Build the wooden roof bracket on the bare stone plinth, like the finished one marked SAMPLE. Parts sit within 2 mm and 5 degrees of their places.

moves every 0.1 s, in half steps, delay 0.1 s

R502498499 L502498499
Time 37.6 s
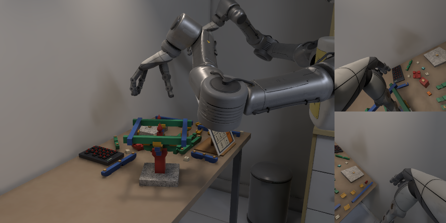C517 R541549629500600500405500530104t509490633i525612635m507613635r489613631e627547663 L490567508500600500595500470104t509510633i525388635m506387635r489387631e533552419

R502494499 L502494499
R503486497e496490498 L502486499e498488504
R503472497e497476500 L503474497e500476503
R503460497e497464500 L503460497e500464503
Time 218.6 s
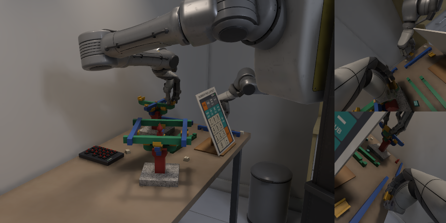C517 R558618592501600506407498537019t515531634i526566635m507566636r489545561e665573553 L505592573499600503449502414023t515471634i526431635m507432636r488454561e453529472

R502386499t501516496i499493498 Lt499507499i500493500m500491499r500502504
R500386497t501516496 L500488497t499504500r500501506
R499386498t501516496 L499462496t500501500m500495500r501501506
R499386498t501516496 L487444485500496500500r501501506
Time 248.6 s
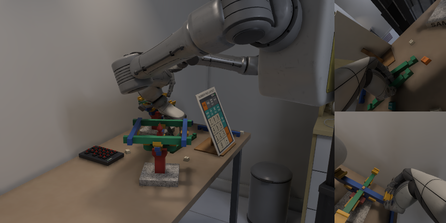C517 R497590600494600493415498553019t515531635i527565636m507567635r489546560e608556576 L509625555508598519407500536010t516463634i525437635m506437635r489456569e477546476

Rt501518495 Lt501487496r500500497
Rt501518495 L497498497t501487496m500507497r500499497
Rt501517495 Lt501486496r500499497
Rt501517495 Lt501486496r500499497
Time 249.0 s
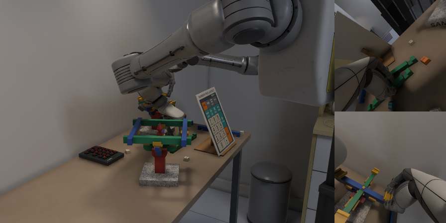C517 R497590600494600493415498553019t515531635i527565636m507567635r489546560e608556576 L509625554508598519407500536009t516463634i525438635m506438635r489455564e477546476

Rt501517495 Lt501486496r500499497
Rt501517495 Lt500486496r500499497
R502498499500502500500t501517495 Lt500486496r500499498
R502502499t501517495 Lt500486496r500499499
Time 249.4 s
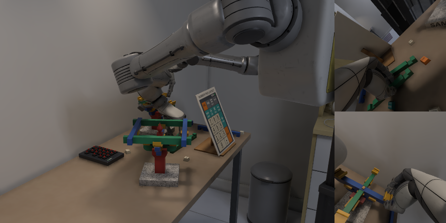C517 R497590600494600493415498553019t515531635i527565636m507567635r489546560e608556576 L509625554508598519407500536009t516463634i525438635m507438635r489454561e477546476

R502506499t501517496 Lt500486495
R502506499t502517496 Lt500486495
R500506497t502517496 Lt500486495
R501504494t502517495 Lt500487496
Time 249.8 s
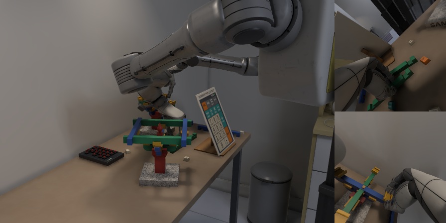C517 R497591600494600493415499553019t515531635i527565636m507567635r489546560e608557576 L509625554508598519407500536009t516463634i525438635m507438635r489453560e477546476

R501500494t502517495 Lt500487496
Rt502517495 Lt500487496
Rt502517495 Lt500487496
R500498497t502517495 Lt500487496
Rt502517496 Lt500487496
Rt501510498i499494498m500496498 Lt500487496
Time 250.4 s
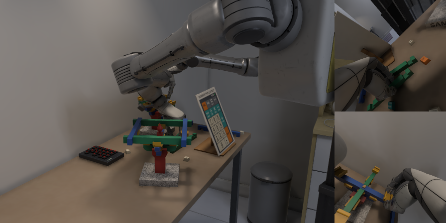C517 R497592600494600493415499553019t515531635i527565636m507567635r489546560e608557576 L509625554508598519407500536009t516463634i525438635m507438635r489453560e477546476

Rt500501500i500499500m500499500 Lt500487496
Rt500499500i500501500m500501500 Lt499487496
Lt499487496m500506497
Ri500501500m500501500 Lt499487496
Rt500500499i500501500m500502500 Lt499487496
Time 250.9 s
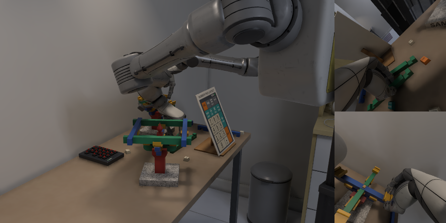C517 R497592600494600493415499553023t515528635i527566636m507568635r489546560e608557576 L509625554508598519407500536009t516463634i525438635m507438635r489453560e477546476

Rt499496500i500505500m500505500 Lt499487496
Rt499493499i499510499m500508500r500498505 Lt499487496
Rt499495499r500497507 Lt499487496
Rt500499499r500497507 Lt499487496
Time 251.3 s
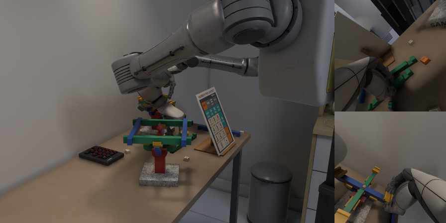C517 R497592600494600493415499553031t514525635i527571636m507573635r489546561e608557576 L509625554508598519407500536009t516463634i525438635m507438635r489453560e477546476

Rr500499506 Lt499487496
Rr500500504 Lt499487496
Rt500501500 L500484497t499487496
R500498497 L500454497t499487496e485474497
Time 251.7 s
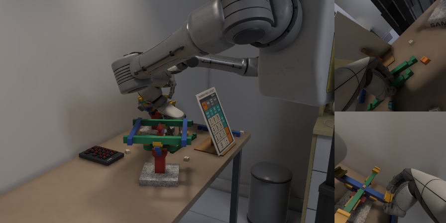C517 R497592600494600493415499553037t514524634i526577635m507577635r489543570e608557576 L509625554508598519407500536009t516463634i525438635m507438635r489453560e476545476

Rr500500501 L500424497t499487496e473458496
L502402496t499487496e471450496
R503484497 L500392497t499487496e472448495
R504460499 L500390497t499487496e476446496
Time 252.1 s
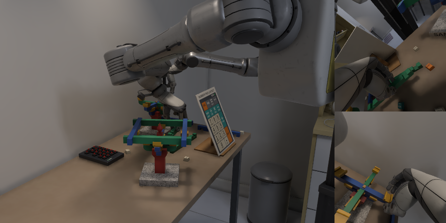C517 R497592600494600493415499553036t514525634i526577635m507577635r489543571e608557576 L509611554507598519407500536009t516463634i525438635m507438635r489453560e471538474

R513440510500496497500 L502396499500494500500t499487496e479450497
R530430527502490499500 L501410502502484499500t499487496e479456494
R548432543503486497500 L501428507500476497500t499487496
R561442551503484497500 L501442514499468498500t499487496
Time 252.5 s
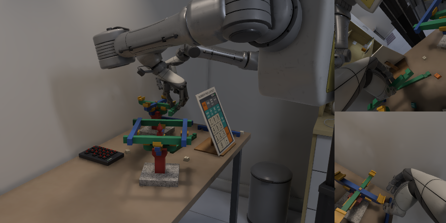C517 R500581603495600493414499551036t514525634i526577635m507577635r489543571e611551580 L509589555506598520405499530009t516463634i525438635m507438635r489453560e465526472

R566448557503482497500 L499454521500464500500t499487496
R567454559505482496500 L497464528502464499500t499487496
R567458559505482496500 L497472531502464499500t498487496
R567460559503482497500 L495480535503462500500t498487496
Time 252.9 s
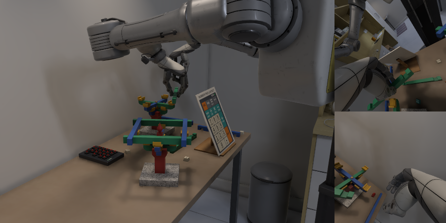C517 R514570615498600496408499539036t514525634i526577635m507577635r489543571e622542586 L508579560501598521400500505009t516463634i525438635m507438635r489453560e462521470

R567464559503484497500 L495484538503462500500t498487496
R566472557504486499500 L497488537501462502500t498487496e505486512
R558490548504488499500 L497492537501464502500t498487496e507488515
R540512532502492499500 L495494538503464500500t498487496e507494512
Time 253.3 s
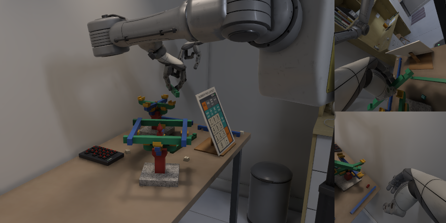C517 R528563628499600499404500527036t514525634i526577635m507577635r489543571e632534590 L507576568495598520403500477009t516463634i525438635m507438635r489453560e462518471

R521520516 L495498538503462500500t498487496e509496514
L493500539503462500500t498487496
R500500497502500499500 L496500539503464500500t498487496
L496500539501464502500t498487496
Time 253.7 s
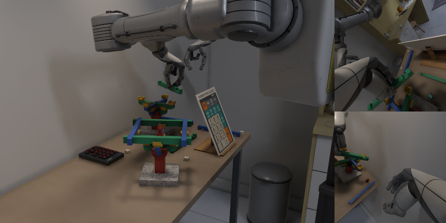C517 R534566634500600499403500524036t514525634i526577635m507577635r489543571e635534590 L506575577490598519413500451009t516463634i525438635m507438635r489453560e464516474

L495502541501462502500t498487496
L496504542503462503500t498487496
L494510544503462503500t498487496
L494516544501462502500t498487496
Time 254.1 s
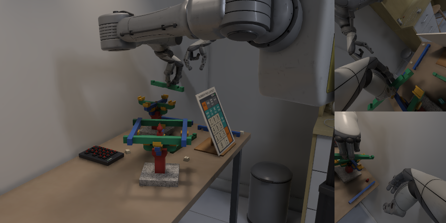C517 R534566634500600500403500523036t514525634i526577635m507577635r489543571e635534590 L504576587484598515430500429009t516463634i525438635m507438635r489453560e467517479

L495524538501468502500t498487496
L498534525503478503500t498487496
L499534511503486503500t498487496
L498520501t498487496
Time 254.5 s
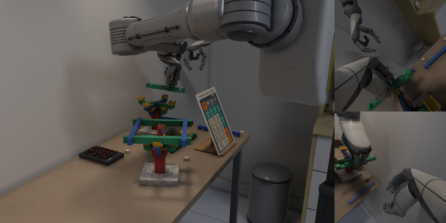C517 R534566634500600500403500523036t514525634i526577635m507577635r489543571e635534590 L503581595481598511448500415009t516463634i525438635m507438635r489453560e473521485

Lt498487496
Lt498487496
Lt498487496
L500502497500500497500t498487496
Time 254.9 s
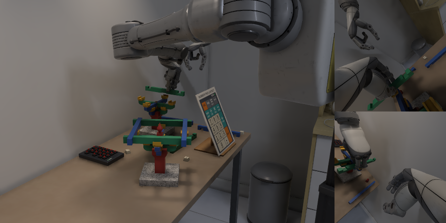C517 R534566633500600500403500523036t514525634i526577635m507577635r489543571e635534590 L503584596480597511450500413009t516463634i525438635m507438635r489453560e474523485

L502506499501498494500t498487496
L502508499502498493500t498487496
L500504497t498487496
Lt497487496m499506498
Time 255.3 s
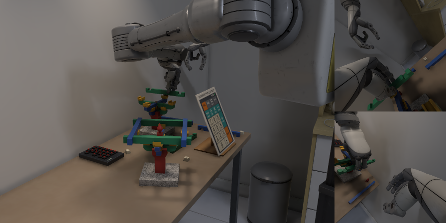C517 R534566634500600500403500523036t514525634i526577635m507577635r489543571e635534590 L503585596483598512451502413009t516463634i525438635m507438635r489453560e474525485

Lt497487496
Lt497487496
Lt497487496
Lt497487496m500506497
L500500497498500501500t497487496
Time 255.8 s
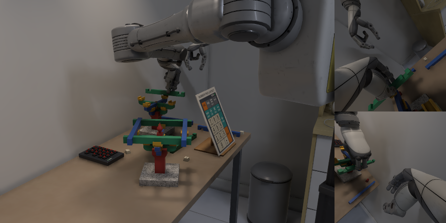C517 R534566633500600500403500523036t514525634i526577635m507577635r489543571e635534590 L503585596483598512451502413009t516463634i525438635m506438636r489453560e474525484

L500502497t497487496
L502504496t497487496
L502504496t497487496
L502504499t497487496
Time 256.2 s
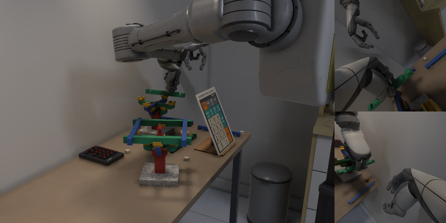C517 R534566634500600500403500523036t514525634i526577635m507577635r489543571e635534590 L503586596483598511451501413009t516463634i525438635m507438636r489453560e475525485

L500504497t497487496
L499504496t497487496
L498502494t497487496
L496500493500498500500t497487496
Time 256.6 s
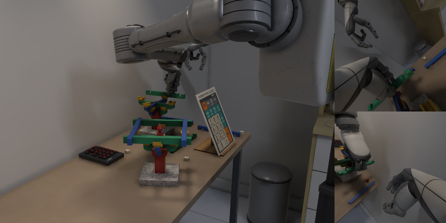C517 R534566634500600500403500523036t514525634i526577635m507577635r489543571e635534590 L503588596483598511451501413009t516463634i525438635m507438635r489453560e475526485

L498498494t497487496
Lt497487496
Lt497487496i500506498
Lt497487496
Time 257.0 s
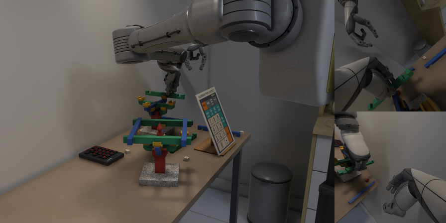C517 R534566634500600500403500523036t514525634i526577635m507577635r489543571e635534590 L503588596483598511452501412009t516463634i525438635m507438635r489453560e475526485

Lt498493498i500503499m500503499
Lt500499500i499500500m500501500
Lt500501500i499499500m500499500
Li499499500
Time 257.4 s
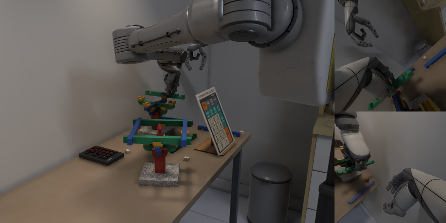C517 R534566633500600500403500523036t514525634i526577635m507577635r489543571e635534590 L503588596483598511452501412011t516464634i526437635m507437636r489453560e475526485

Lt500501500i500499500m500499500
Li500499500m500499500
Lt499504500i500496500m500496500
Lt499506500i500493500m500492500r500502505
Lt499504500r500501506
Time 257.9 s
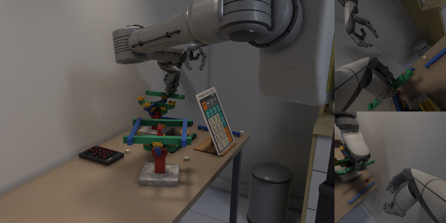C517 R534566634500600500403500523036t514525634i526577635m507577635r489543571e635534590 L503588596483598511452501412015t516466634i525435635m507435636r489453560e475526485

Lm500496500r500501506
Lr500501506
hold
L500486497r500501503
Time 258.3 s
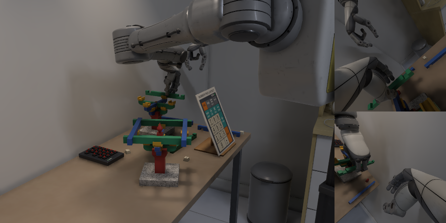C517 R534566634500600500403500523036t514525634i526577635m507577635r489543571e635534590 L503588596483598511452501412026t515471635i525429636m507428636r489456569e475526485

L500464497r500501502
L501442494e493462504
L502426496
L500428497
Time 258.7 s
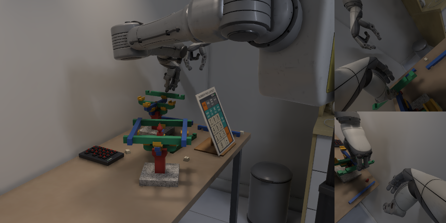C517 R534566634500600500403500523036t514525634i526577635m507577635r489543571e635534590 L503579596483598511452501412026t515471635i525429636m507428636r489457571e473519485

L500448497
L500468497
L499486496
hold
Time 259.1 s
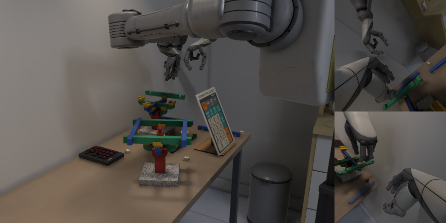C517 R534566634500600500403500523036t514525634i526577635m507577635r489543571e635534590 L503570596483598511452501412026t515471635i525429636m507428636r489457571e472515485

hold
hold
B500500496
B499500483
B498499465
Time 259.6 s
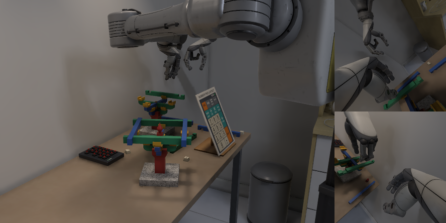C517 R535566634500600500403500524036t514525634i526577635m507577635r489543571e638534589 L504570597483598511451501413026t515471635i525429636m507428636r489457571e473515487

L506496498500500500500 B498499451
B497499447
B497499452
B498499466
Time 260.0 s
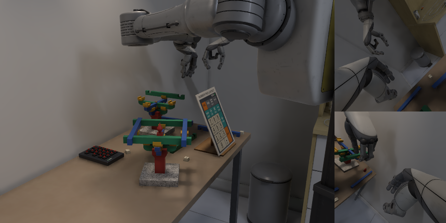C517 R561566640500600500407500536036t514525634i526577635m507577635r489543571e655534583 L526569607485598513441501420026t515471635i525429636m507428636r489457571e480515501

B500500484
hold
hold
hold
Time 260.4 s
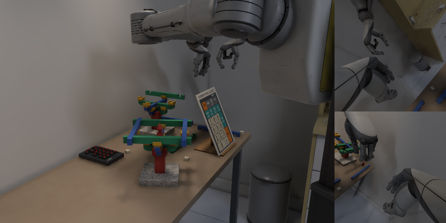C517 R573566642500600500409500542036t514525634i526577635m507577635r489543571e664534579 L536569611485598514436501423026t515470635i525429636m507428636r489457571e484515508

hold
hold
hold
hold
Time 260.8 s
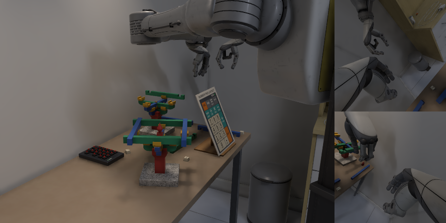C517 R574566642500600500409500542036t514525634i526577635m507577635r489543571e664534579 L536569611485598514436501423026t515470635i525429636m507428636r489457571e484515508

hold
hold
L492488475499510498500t500501500i500499500m500499500
L486480452499520498500t500502500i500498500m500498500
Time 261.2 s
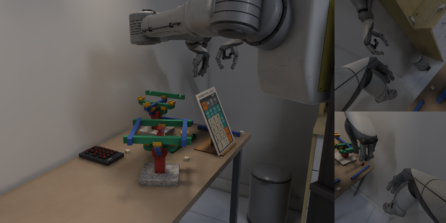C517 R573566642500600500409500542036t514525634i526577635m507577635r489543571e664534579 L536569611486598514435501424026t515470635i525429636m507428636r489457571e482515507

L478496435497528497500
L474520425496534495500
L476536427495538497500
L478538433495538497500
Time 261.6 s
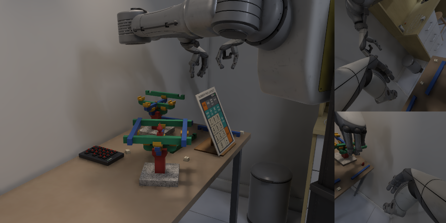C517 R573566642500600500409500542036t514525634i526577635m507577635r489543571e664534579 L532570599490598515422501437029t515472635i525427636m507427636r489457571e474515500

L479536437493538498500
L479536437493536498500
L480536438493538498500
L480536438493538498500
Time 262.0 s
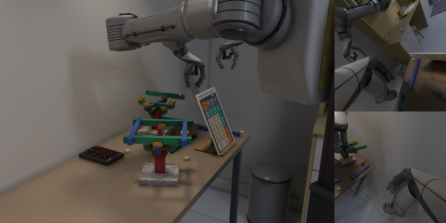C517 R573566642500600500409500542036t514525634i526577635m507577635r489543571e664534579 L528578586495599514408501461030t515472635i525427636m507426636r489457571e468519493

L479536440493538498500
L480534441493536498500
L482534440492536499500
L482534440493538501500e499514493
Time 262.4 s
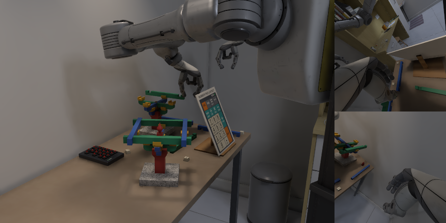C517 R573566642500600500409500542036t514525634i526577635m507577635r489543571e664534579 L524586574499599511401501487030t515472635i525427636m507426636r489457571e466524488

L482536440493538501500e499512493
L480538438493536501500e501516494
L480540438493536501500e502518496
L480542438493538501500
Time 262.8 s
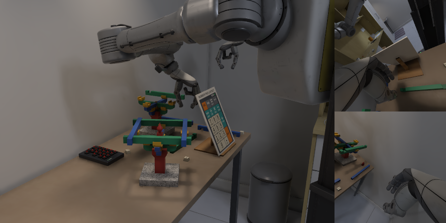C517 R573566642500600500409500542036t514525634i526577635m507577635r489543571e664534579 L519595560501600506402500518030t515472635i525427636m507426636r489457571e464527485

L479548440494538502500
L481556443494536502500
L485570450494532502500
L487576459495528504500
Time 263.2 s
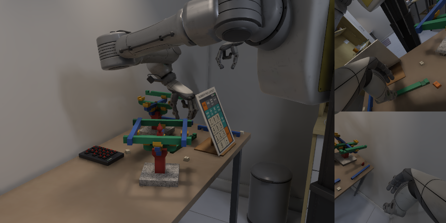C517 R573566642500600500409500542036t514525634i526577635m507577635r489543571e664534579 L515606548502600502410501544030t515472635i525427636m507426636r489457571e465533483

L493568472497516503500e519532507
L497552487e516524507
L499528493
hold
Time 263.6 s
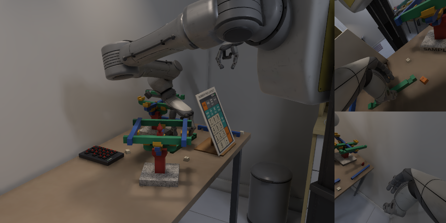C517 R573566642500600500409500542036t514525634i526577635m507577635r489543571e664534579 L514620543500600499415501552030t515472635i525427636m507426636r489457571e467539483

L500498497
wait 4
L500498500
hold
hold
